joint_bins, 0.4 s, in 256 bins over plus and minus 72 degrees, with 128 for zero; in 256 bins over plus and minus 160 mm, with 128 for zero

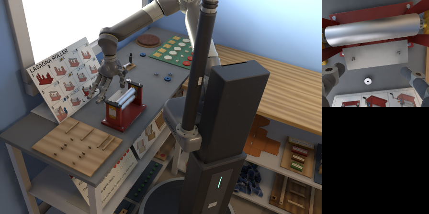R joints 7 42 69 112 -65 72 -57, 390 343 988, -4 -3 -100, -50 87 -1, 110, tips 0 -72 176, 30 124 158, 0 61 178, -30 125 157. Torso joints 778. Base. Camera -822 657 1870, 71 -35 -62, -38 -92 8

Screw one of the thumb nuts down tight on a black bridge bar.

131 124 132 126 131 133 123 132 128 136 128 128 128 128 128 116 128 128 128 128 128 128 128 128
